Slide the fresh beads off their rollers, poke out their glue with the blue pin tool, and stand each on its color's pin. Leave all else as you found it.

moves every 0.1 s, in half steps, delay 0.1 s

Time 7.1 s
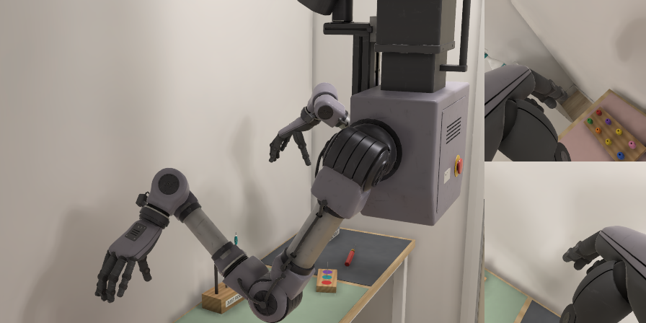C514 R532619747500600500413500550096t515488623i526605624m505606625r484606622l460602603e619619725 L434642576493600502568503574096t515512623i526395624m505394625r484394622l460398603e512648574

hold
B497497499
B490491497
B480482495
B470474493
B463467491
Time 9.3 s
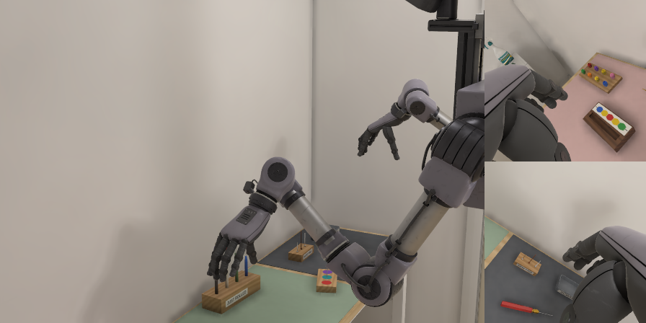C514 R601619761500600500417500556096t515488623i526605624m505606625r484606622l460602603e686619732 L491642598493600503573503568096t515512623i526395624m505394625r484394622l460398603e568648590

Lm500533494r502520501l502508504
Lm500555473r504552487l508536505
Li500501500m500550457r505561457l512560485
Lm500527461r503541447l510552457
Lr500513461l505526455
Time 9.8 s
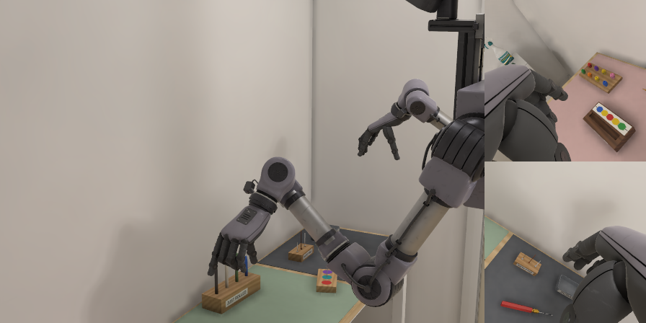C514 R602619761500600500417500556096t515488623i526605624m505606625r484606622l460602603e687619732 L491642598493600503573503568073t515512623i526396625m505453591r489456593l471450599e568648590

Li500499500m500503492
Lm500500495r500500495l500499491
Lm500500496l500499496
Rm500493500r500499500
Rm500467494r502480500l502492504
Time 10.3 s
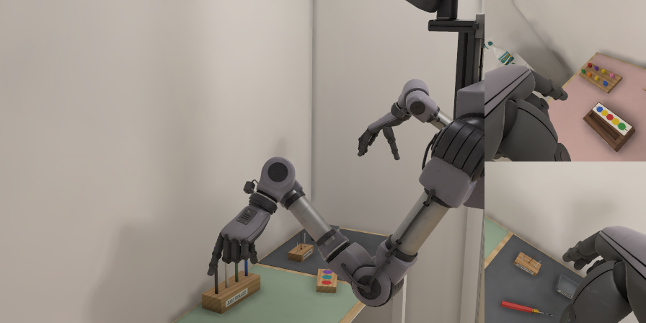C514 R602619761500600500417500556096t515488623i526605624m505606625r484606622l460602603e687619732 L491642598493600503573503568072t515512623i526395624m505456575r489460566l473462560e568648590

Rm500445473r504448487l508464505
Ri500499500m500450457r505438457l512440485
Rm500473461r503459448l510448457
Rr500487462l505474455
Ri500501500m500497492r500499484
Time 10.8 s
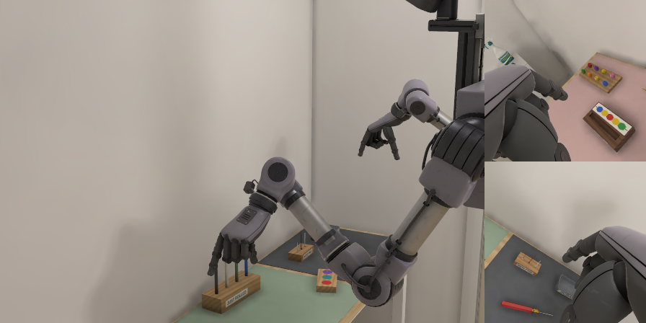C514 R602619761500600500417500556071t515488623i526604625m505544581r489540576l473537577e687619732 L491642598493600503573503568072t515512623i526395625m505457574r489460566l473462560e568648590

Rm500499495r500500495l500501491
R500500500500498500500t500501500i499494501m500500496l500501496
R498504500498484494500t500505501i499490501
R494510500496466490500t500508501i499488500
R488510496494448488500t500510501i499490500
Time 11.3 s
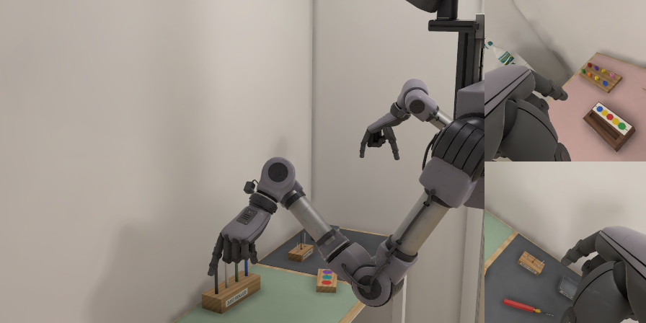C514 R601620761503600499413503549064t515491624i525597626m505543574r489540567l473538560e686619732 L491642598493600503573503568072t515512623i526395625m505457574r489460566l473462560e568648590

R486506494494438490500t500510500i499490500
R482502491496432494500t500510500i499490500
R482498489496430500500t500511500i499489500
R480492485496430506500t500511500i499489500
R480488487498436510500t500511500i499489500
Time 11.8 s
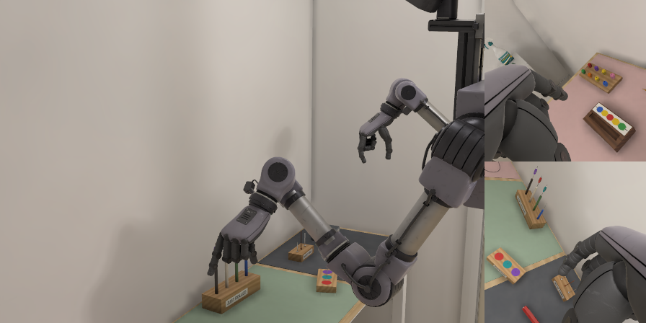C514 R597621759509600499401509490039t515507624i523580626m505544574r489540567l473538560e676619734 L491642598493600503573504568072t515512623i526395625m505457574r489460566l473462560e569648590

R482486489500444512500t500511500i499489500
R484488490500456512500t500509500i499490500
R490494494500478508500t500508500i500495500
Rt500509500i500496500
R502500500t500501500i500497500r500500499
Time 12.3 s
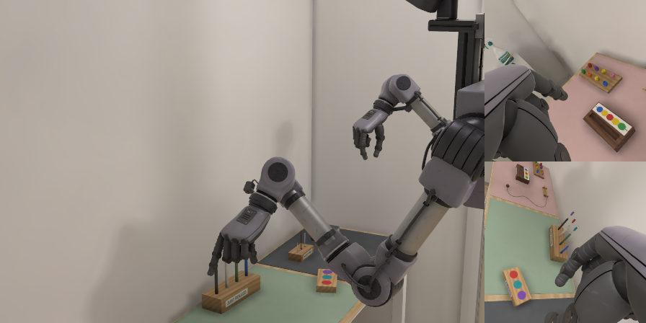C514 R593618757500600501411500454018t515522624i522566626m505544574r489540567l473538560e668617736 L491642598493600503573503568072t515512623i526395625m505457574r489460566l473462560e569648590

Rt501511498i499485496m500500498r500500498l500500498
Rt500501500i500499500m500500499r500500499l500500499
R498500500t499503500m500500501l500500501 L498500500500502502500t500498501i500502501
R494496500508512508500t500507499i500497499m500500499r500500499l500501500 L494496506500506510500t500495501i499505501
R488492500518526517500t499501500i500503500m500500501r500500501l500500501 L490494514501512522500t500492501i499508501
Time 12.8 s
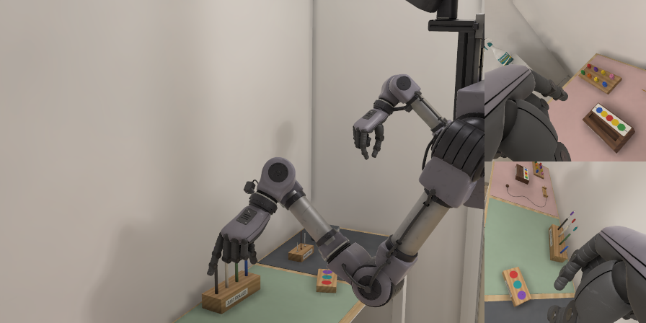C514 R592618757498600503410499457007t515530624i522560625m505544574r489540565l473538559e670617735 L490641599490599503575506566068t515511623i526398625m505457574r489460566l473462560e569649590

R482490491525534527500t500499501 L487490520501518534500t500490501i499509500
R477488481531538537500t500497501 L483484520499522542500t500489501i499510500
R479488475533540543500i500502501 L483482518497520546500i499510500
R483488473529536547500 L485482518493518546500t500496499i499510500
R489484478525532549500 L489482518491518544500t500498498i499510500
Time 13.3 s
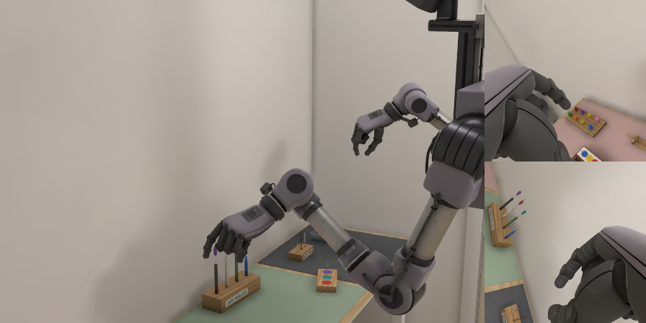C514 R587615754476592531403480484009t515530624i522564626m505543574r489540566l473538560e685620731 L485637603459591506578532554047t515497626i524412626m505457574r489460566l473462560e580653590

R494480484521528551500 L491484520487518544500t500495499i499511500
R496480490518518555500 L493486524485520544500t500492500i499511500
R494482492516506554500 L497490530483524542500t500490500i499511500
R490488488513492548500 L501492536483528538500t500490500i499511500
R486494486509480544500 L503492542481532535500t500491500i500506500
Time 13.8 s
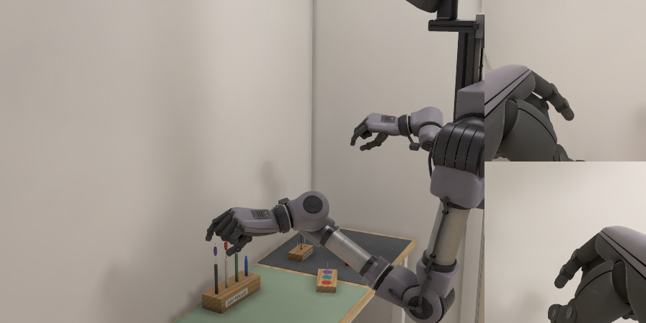C514 R584608751444566550421439492009t515530624i522564626m505543574r489540566l473538560e700628719 L482633610429570506568566532029t515487625i523429626m505457574r489460566l473462560e595657585

R490498488505472540500 L505492544483536534500t500491500i500506500
R494498488501468536500 L507490544483540532500t500490500
R502496488497464534500 L507486542483542530500t500493500i500501500
R510490490495462534500e518476511 L505484540485540526500t500492498i499509497m500500499r500500499l500500499
R520480497495462536500e518466517 L507482540485540524500t500499500i500500499m500499500r500499500l500500499
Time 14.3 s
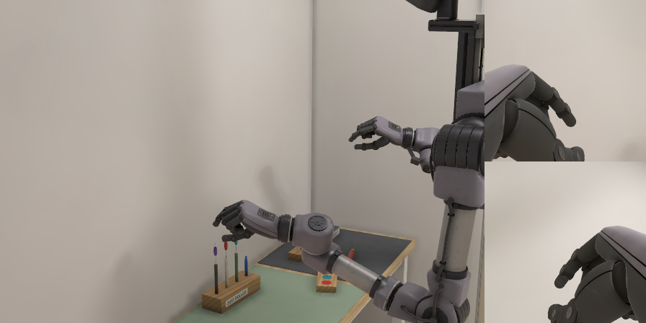C514 R581606746411537527456415472009t515530624i522564626m505543574r489540566l473538560e710624716 L484628624416548526548587496011t515473624i522438625m505457574r489460566l473462559e599658571

R528468503495466536500e502488512 L507480538485540524500t500498500i500499500m500500501l500500501
R520468493503466530500 L505480538483540522500t500495499i500504499m500500499r500500499l500500499
R505476476511466522500 L503480540483542522500t501485495i499514495m500500497r500500497l500500498
R481488469520474509500 L503480544483544520500t499501500i500497501m500501500r500501500l500500501
R459498467524486499500 L505484544481544519500t500505502i501492503m500500501l500500501
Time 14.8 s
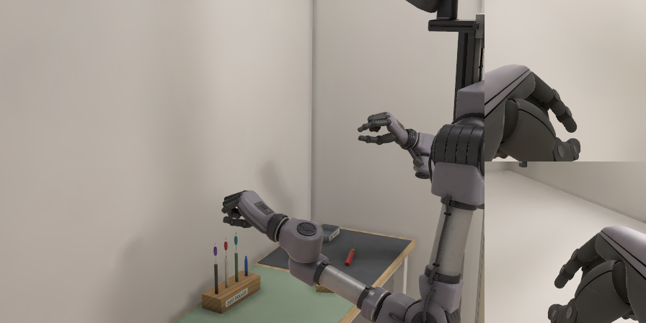C514 R584598741401515500487410457009t515530624i522564626m505543574r489540566l473538560e701630716 L486623636422537551523592468000t516463622i521446622m505456573r489460564l473462558e588656559

R439504466528492491500 L505486544481546519500r500500502
R431504468528496487500 L507484542483544518500
R423504470528500485500 L507478542483544518500
R417504468529502483500 L507474540481544519500
R413504465531504479500 L509468544477542521500
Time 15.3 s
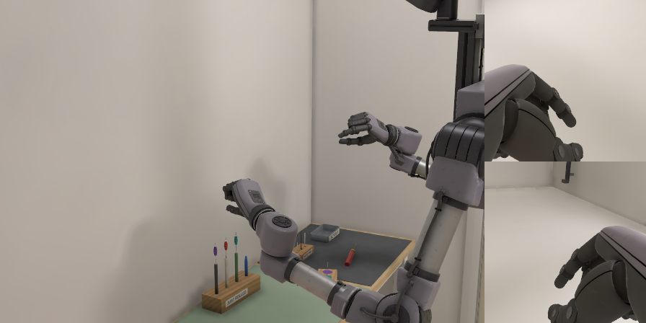C514 R567600733403525501480425438009t515530624i522564626m505543574r489540566l473538560e681639715 L489618647439534571493587452009t515471625i522437626m505456574r489460566l473462559e575652557

R413502465529504477500 L511464548473538523500
R411502461527506477500 L512466554467530523500
R407502459525510475500 L510468558463522525500
R409502457521514475500 L510472558461514523500
R409502457519516477500 L510476560461508523500
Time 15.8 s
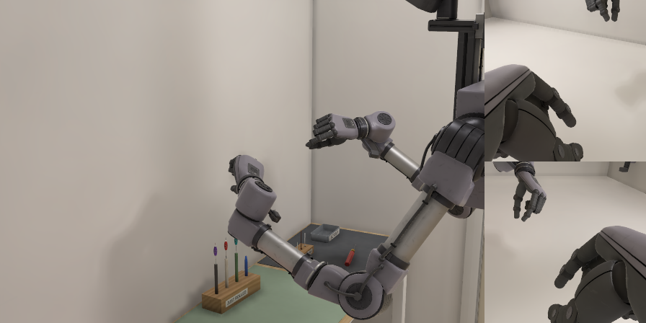C514 R543602724411544516461448424009t515530624i522564626m505543574r489540566l473538560e652641712 L493611662451544575460565436009t515471625i522437626m505456574r489460566l473462559e558645566

R409502457519520477500 L510476558461506521500
R413502461517522474500 L512474556461504519500
R423498466513520476500 L513470548464502515500
R443494474509516480500 L509472534470500511500
R468494483504510488500 L507484518482500505500
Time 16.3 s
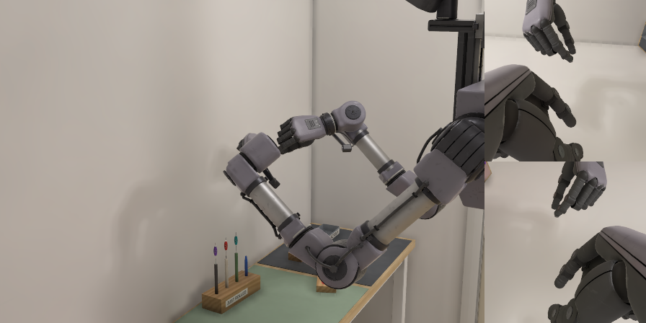C514 R521604715428559537439471427009t515530624i522564626m505543574r489540566l473538560e623637699 L496605676444558559448531420009t515471625i522437626m505456574r489460566l473462559e548636585

R490496494502504496500 L504494506
hold
hold
hold
hold
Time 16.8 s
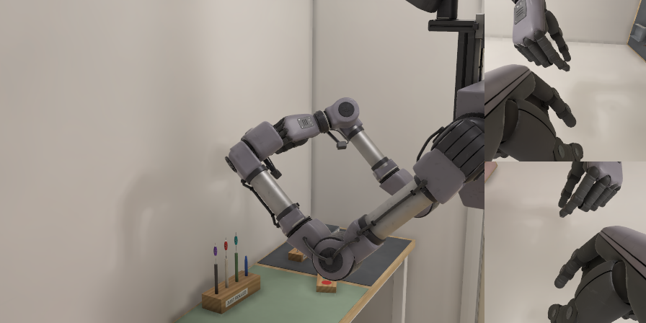C514 R519604714431561540435474428009t515530624i522564626m505543574r489540566l473538560e618635695 L497604677443560556448526419009t515471625i522437626m505456574r489460566l473462559e547634590

R500502500 L500502500
R498508500e500508498 L500508500e500508500
R500518500e500520500 L500518500e500518500
R500530500e500532500 L500530500e498530500
R500538500e500540500 L500538500e500538500
R500546500e502544498 L500546500e502544498
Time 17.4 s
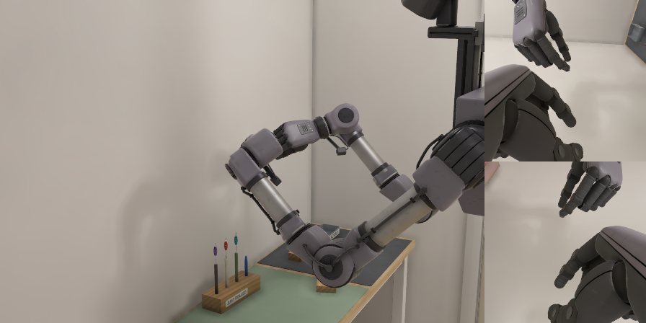C514 R519609714431561540435474428009t515530624i522564626m505543574r489540566l473538560e618639695 L497609677443560556448526419009t515471625i522437626m505456574r489460566l473462559e547637590

R500552500e504548496 L500552500e504548498
R500550500e504548496 L500550500e504546498
R500542500e502542498 L500542500e502542500
R500538500e500540500 L500538500e500540500
R500540500e500540500 L500540500e500540500
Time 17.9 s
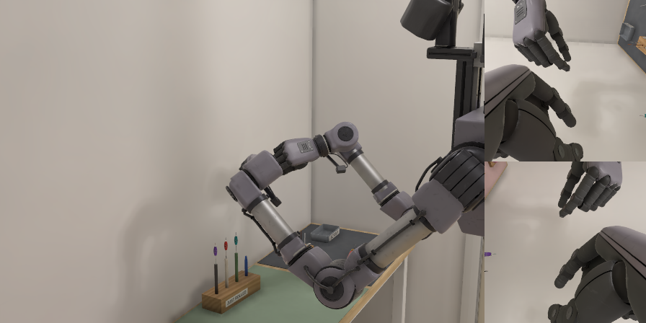C514 R518622714431561540435474428009t515530624i522564626m505543574r489540566l473538560e619651695 L497622677443560556448526419009t515471625i522437626m505456574r489460566l473462559e548650590

R500538500e498540500 L500538500e498538500
R500540500e500540500 L500540500e498540500
R500540500e500542500 L500540500e500542500
R500542500e500542498 L500542500e500542500
R500538500e498540500 L500538500e498540500
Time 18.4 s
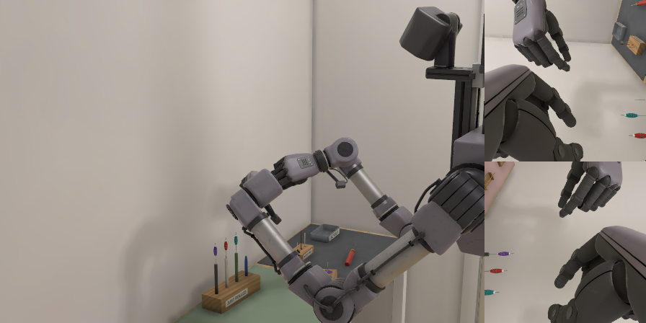C514 R519634714431561540435474428009t515530624i522564626m505543574r489540566l473538560e618664695 L497634677443560556448526419009t515471625i522437626m505456574r489460566l473462559e548663590

R500542500e500542500 L500542500e500542500
R500540500e500540500 L500540500e500540500
R500540500e500540500 L500540500e500540500
R500540500e500542500 L500540500e500540500
R500538500e500540500 L500538500e498540500
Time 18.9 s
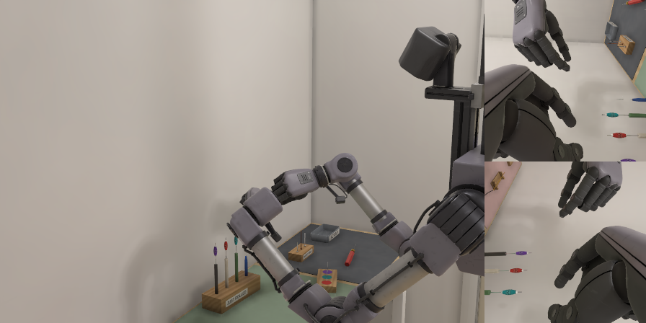C514 R519644714431561540435474428009t515530624i522564626m505543574r489540566l473538560e618673695 L497644677443560556448526419009t515471625i522437626m505456574r489460566l473462559e548672590

R500540500e500540500 L500540500e500540500
R500536500e498538500 L500536500e498538500
R500530500e496536502 L500530500e496536502
R500518500e494524504 L500518500e494524504
hold
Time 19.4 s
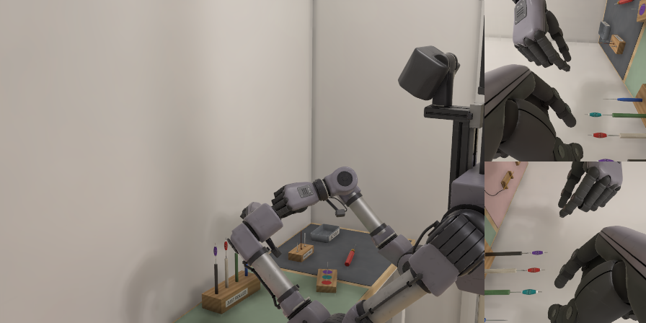C514 R519653714431561540435474428009t515530624i522564626m505543574r489540566l473538560e618684695 L497653677443560556448526419009t515471625i522437626m505456574r489460566l473462559e547682590

hold
hold
hold
hold
R484506502500496500500 L502514508500500502500
R466514501500492500500 L503530520
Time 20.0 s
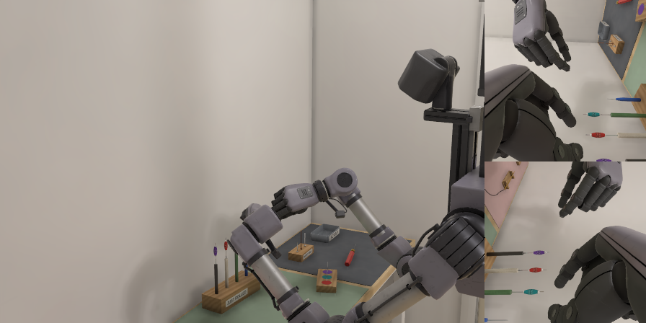C514 R519654714431561540435474428009t515530624i522564626m505543574r489540566l473538560e618685695 L497654677443560556448526419009t515471625i522437626m505456574r489460566l473462559e547684590

R448524503500490500500 L507546532502500502500
R436530504500490502500 L509558542502502502500
R430536502500492502500 L511570548502502502500
R432536498 L511574552504500504500
R446530496 L510576554
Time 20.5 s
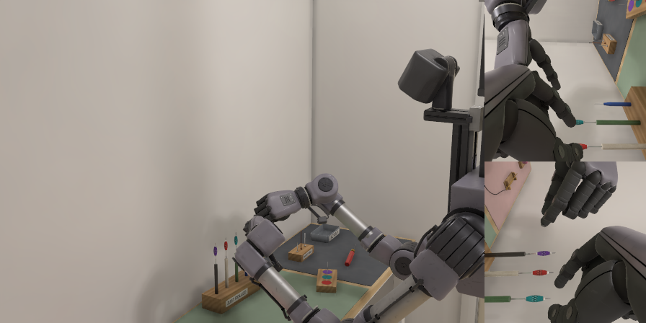C514 R502661714428560534442474423009t515530624i522564626m505543574r489540566l473538560e610679693 L499669688442558557447526420009t515471625i522437626m505456574r489460566l473462559e559691597

R466522499 L508574554502502502500
R482510501502500500500 L504572556502502504500
L498572558504500504500
L490560556
L483548550
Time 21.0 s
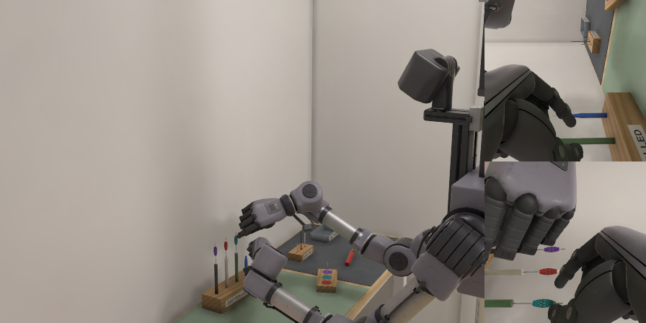C514 R495665714428560534442474423009t515530624i522564626m505543574r489540566l473538560e607677693 L500687702441555559446527421009t515471625i522437626m505456574r489460566l473462559e566692604

L477530539500500502500
L477512525
L486504514
hold
hold
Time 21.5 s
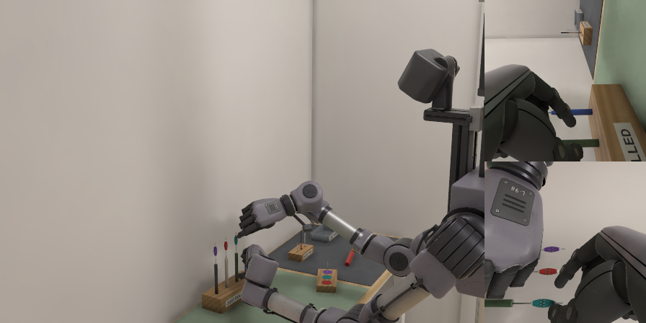C514 R495665714428560534442474423009t515530624i522564626m505543574r489540566l473538560e607677693 L495694712441554559445527421009t515471625i522437626m505456574r489460566l473462559e563687610

hold
R492510504 L494504508
R482518507 L486508516
R478520509 L481510519
R480518507 L481508517502500498500
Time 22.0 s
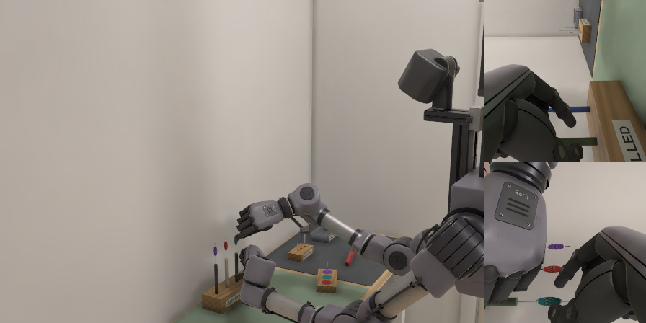C514 R493668715428560534442474423009t515530624i522564626m505543574r489540566l473538560e607676693 L493696714441554559445527421009t515471625i522437626m505456574r489460566l473462559e562685611

R486514506 L488508512
R492510504 L492506508500500500500
hold
hold
R500500500
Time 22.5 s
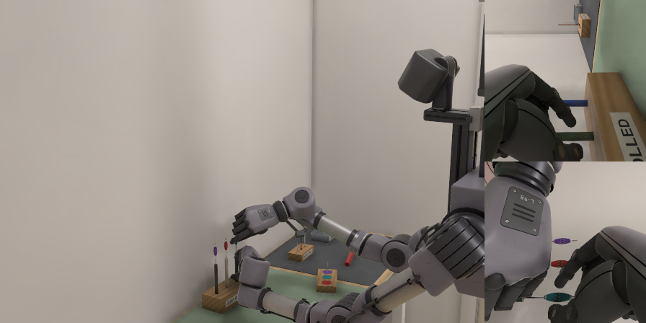C514 R490670716428560534442474423009t515530624i522564626m505543574r489540566l473538560e606675693 L491697716441554560445528421009t515471625i522437626m505456574r489460566l473462559e559682613

Rt500504500i500496500 Lt500495500i500504500
Rt500505500i500494500 Lt499494500i499506500
Rt500505500i500494500 Lt499494500i499506500
Rt500505500i500494500 Lt500495500i500506500
Rt500505500i500494500 Lt500500499i499506500
Rt500500499i499493500 Li499507499
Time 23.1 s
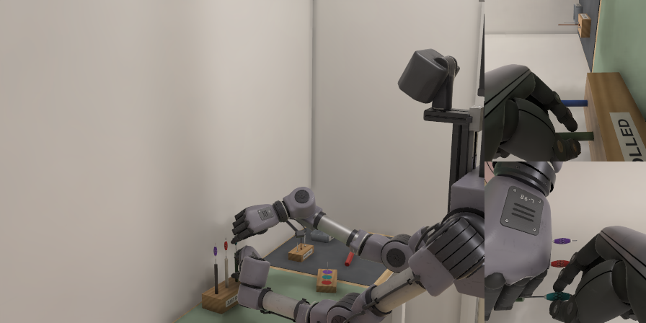C514 R490670716428560534442474423001t515534625i521557626m505543574r489540566l473538560e606675693 L491697716441554560445527421001t515466625i521443626m505456574r489460566l473462559e559682613

Rt501504499i500495498m500500499r500500499l500500499 Lt501494499i500505498r500500499
Rt501506498i500494497m500500497r500500497l500500497 Lt501492499m500500497r500500497l500500498
Rt501510498i500494497
Rt501508498m500500497r500500497l500500497 Lm500500497r500500497l500500497
Rm500500497r500500497 Li500505498m500500497r500499498
